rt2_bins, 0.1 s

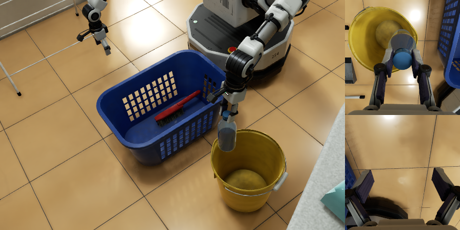R 679 -248 294, 0 0 -100, 0 -100 0, 96. L 573 585 477, 21 -1 -98, -3 -100 0, 30. Camera 1088 1188 1467, -29 -57 -77, -82 56 -11

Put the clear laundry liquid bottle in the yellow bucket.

0 128 128 128 128 128 128 0 128 128 128 128 128 128 255
